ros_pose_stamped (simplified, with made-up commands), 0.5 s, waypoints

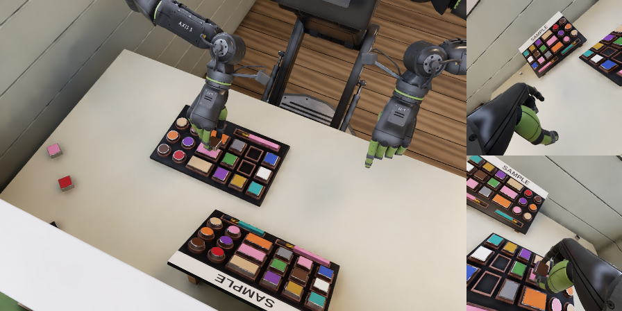R 505 -82 75, 12 10 -99, 99 -9 11, 14, tips 15 27 124, 15 68 125, 6 45 63, -10 43 55, -22 42 50. L 389 270 124, 0 0 -100, -100 0 0, 48, tips 15 -4 125, 15 -89 125, 6 -44 74, -10 -40 66, -22 -39 59. Base. Camera 1008 226 965, -47 -24 -85, -45 89 0
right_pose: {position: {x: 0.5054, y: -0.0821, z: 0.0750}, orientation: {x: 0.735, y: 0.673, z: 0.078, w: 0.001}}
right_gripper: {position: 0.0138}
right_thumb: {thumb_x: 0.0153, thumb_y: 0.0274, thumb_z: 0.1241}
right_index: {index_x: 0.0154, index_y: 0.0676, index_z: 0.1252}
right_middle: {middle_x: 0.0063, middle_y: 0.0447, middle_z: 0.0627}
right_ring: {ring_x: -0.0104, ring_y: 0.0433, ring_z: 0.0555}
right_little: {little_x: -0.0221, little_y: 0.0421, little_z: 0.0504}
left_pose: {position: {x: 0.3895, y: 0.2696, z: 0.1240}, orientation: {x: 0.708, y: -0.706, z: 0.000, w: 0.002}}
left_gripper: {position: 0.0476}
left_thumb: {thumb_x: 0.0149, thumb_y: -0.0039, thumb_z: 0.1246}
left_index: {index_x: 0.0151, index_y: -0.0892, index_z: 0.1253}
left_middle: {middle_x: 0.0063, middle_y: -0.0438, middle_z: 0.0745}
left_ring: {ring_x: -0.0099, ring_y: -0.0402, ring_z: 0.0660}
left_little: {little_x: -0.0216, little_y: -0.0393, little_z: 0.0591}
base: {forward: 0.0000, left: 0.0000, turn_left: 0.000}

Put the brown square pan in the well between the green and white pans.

right_pose: {position: {x: 0.5085, y: 0.0029, z: 0.0560}, orientation: {x: 0.701, y: 0.706, z: 0.099, w: -0.002}}
right_gripper: {position: 0.0000}
right_thumb: {thumb_x: 0.0162, thumb_y: 0.0378, thumb_z: 0.1216}
right_index: {index_x: 0.0171, index_y: 0.0582, index_z: 0.1226}
right_ring: {ring_x: -0.0102, ring_y: 0.0427, ring_z: 0.0557}
right_little: {little_x: -0.0215, little_y: 0.0416, little_z: 0.0507}
left_pose: {position: {x: 0.3894, y: 0.2698, z: 0.1235}, orientation: {x: 0.708, y: -0.706, z: 0.000, w: 0.002}}
left_gripper: {position: 0.0474}
left_thumb: {thumb_x: 0.0149, thumb_y: -0.0040, thumb_z: 0.1246}
left_index: {index_x: 0.0149, index_y: -0.0891, index_z: 0.1252}
left_middle: {middle_x: 0.0061, middle_y: -0.0440, middle_z: 0.0737}
left_ring: {ring_x: -0.0099, ring_y: -0.0403, ring_z: 0.0658}
left_little: {little_x: -0.0214, little_y: -0.0393, little_z: 0.0591}
base: {forward: 0.0001, left: 0.0001, turn_left: 0.000}
